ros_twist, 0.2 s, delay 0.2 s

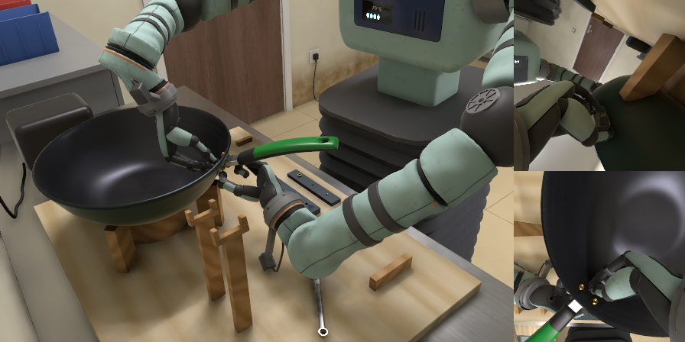R 498 -47 1005, -51 72 -47, 30 -36 -88, 0, tips 11 38 103, 18 43 105, 4 44 105. L 487 -36 997, 53 -78 34, 84 52 -11, 6, tips 16 -26 91, 15 -52 92, 6 -37 57. Base. Camera 831 484 1397, -52 -65 -56, -75 66 -7

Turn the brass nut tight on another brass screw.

right_twist: {linear: {x: 0.000, y: 0.000, z: 0.000}, angular: {x: 0.00, y: 0.00, z: 0.00}}
right_gripper: {position: 0.000}
right_thumb: {thumb_x: 0.000, thumb_y: 0.000, thumb_z: 0.000}
right_index: {index_x: 0.000, index_y: 0.000, index_z: 0.000}
right_middle: {middle_x: 0.000, middle_y: 0.000, middle_z: 0.000}
left_twist: {linear: {x: -0.004, y: -0.003, z: -0.004}, angular: {x: 0.00, y: 0.00, z: 0.00}}
left_gripper: {position: 0.001}
left_thumb: {thumb_x: -0.006, thumb_y: -0.023, thumb_z: -0.003}
left_index: {index_x: 0.005, index_y: 0.026, index_z: 0.000}
left_middle: {middle_x: 0.000, middle_y: 0.000, middle_z: 0.018}
cmd_vel: {linear: {x: 0.000, y: 0.000}, angular: {z: 0.00}}
